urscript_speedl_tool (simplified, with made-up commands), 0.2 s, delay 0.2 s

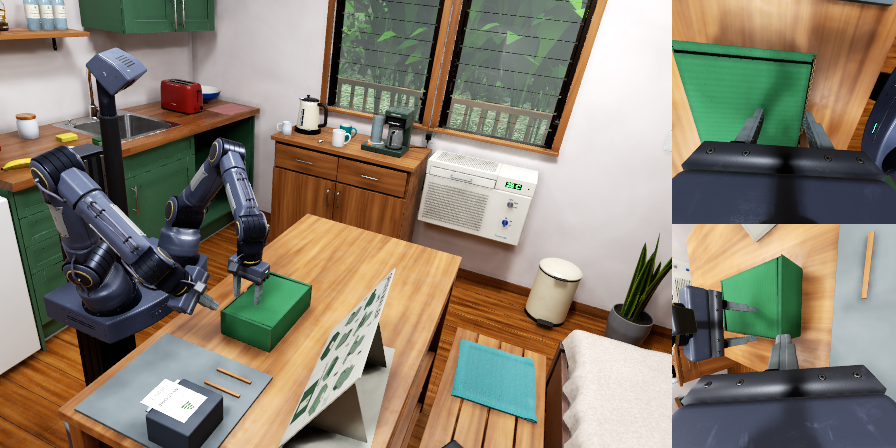R -248 763 1009, 49 76 43, -24 59 -77, 0. L -177 808 1124, -4 100 2, -91 -4 40, 57. Base. Camera 899, 4 44 90, 99 -10 0

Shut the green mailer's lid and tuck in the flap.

right: speedl(in_tool([0.002, 0.137, -0.127, 0.37, 0.08, 0.58]), a=5)
right: rq_move(164)
left: speedl(in_tool([-0.061, -0.015, -0.126, 0.04, 0.04, 0.00]), a=5)
left: rq_move(152)
set_base([0.000, 0.000, 0.00])
